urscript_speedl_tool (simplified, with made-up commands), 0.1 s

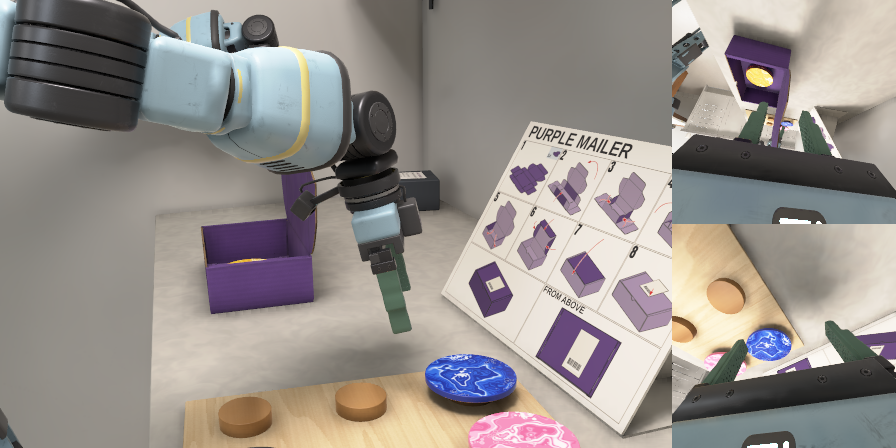R 63 294 735, 23 97 -1, 10 -1 100, 109. L -127 153 1323, 13 79 -60, 98 0 22, 45. Base. Camera 397, -1 26 96, 100 4 0

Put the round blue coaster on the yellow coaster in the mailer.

right: speedl(in_tool([-0.178, -0.138, 0.075, -0.02, -0.12, -0.28]), a=5)
right: rq_move(3)
left: speedl(in_tool([0.000, 0.000, 0.000, 0.00, 0.00, 0.00]), a=5)
left: rq_move(151)
set_base([0.000, 0.000, 0.00])
